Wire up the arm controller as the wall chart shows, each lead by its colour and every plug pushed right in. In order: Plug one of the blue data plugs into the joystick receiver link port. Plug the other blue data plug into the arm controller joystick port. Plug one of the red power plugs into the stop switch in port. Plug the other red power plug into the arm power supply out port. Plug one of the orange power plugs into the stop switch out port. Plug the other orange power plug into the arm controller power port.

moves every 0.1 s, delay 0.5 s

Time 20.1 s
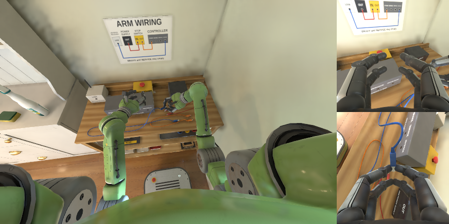C558 R499653350443579522457448574002t518493646i518511646m482505645r482495645e544632266 L458624349520532593598500479028t518523647i518478647m482478647r482522647e450638222

R467492524525496521500 L501501501
R473493519520498517500 L503509512
R481495514514500511500 L505516523
R490498507507500506500 L505514520
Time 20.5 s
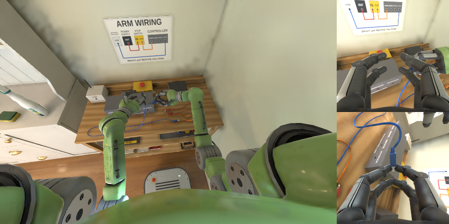C558 R481647363415543529470413540002t518493646i518511646m482505645r482495645e544637270 L458624349520532593598500479028t518523647i518478647m482478647r482522647e450638222

L503507511
L502502503
R500499497501501500500
hold
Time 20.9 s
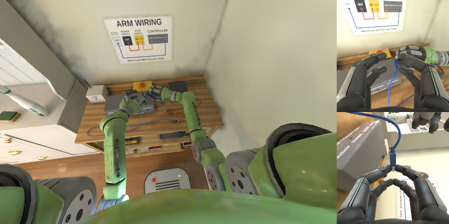C558 R467642373405507530495400507002t518493646i518511646m482505645r482495645e541639278 L458626351520532593598500479028t518523647i518478647m482478647r482522647e450638223

R500500499
hold
hold
R501500500 L500499499
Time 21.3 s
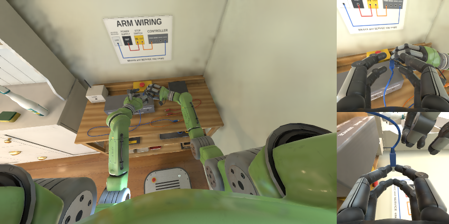C558 R465642375405500531500400501002t518493646i518511646m482505645r482495645e540638279 L460630357520532593598500479028t518523647i518478647m482478647r482522647e449639227

hold
hold
L500499499
hold
